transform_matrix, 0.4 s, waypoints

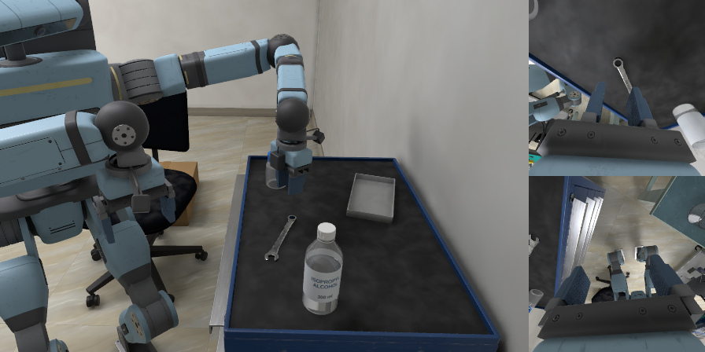R 585 74 343, 0 0 -100, 0 -100 0, 94. L 525 452 264, 0 0 -100, 100 -2 0, 36. Camera 1171 -79 742, -72 51 -48, 58 82 0
right matrix: 1.000 -0.002 0.000 0.585 -0.002 -1.000 0.000 0.074 0.000 0.000 -1.000 0.343; gripper: 0.094
left matrix: 0.016 1.000 -0.002 0.525 1.000 -0.016 -0.001 0.452 -0.001 -0.002 -1.000 0.264; gripper: 0.036

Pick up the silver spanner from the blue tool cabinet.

right matrix: 1.000 -0.002 0.000 0.585 -0.002 -1.000 0.000 0.073 0.000 0.000 -1.000 0.343
left matrix: -0.437 0.899 -0.003 0.546 0.899 0.437 -0.002 0.426 -0.001 -0.003 -1.000 0.224
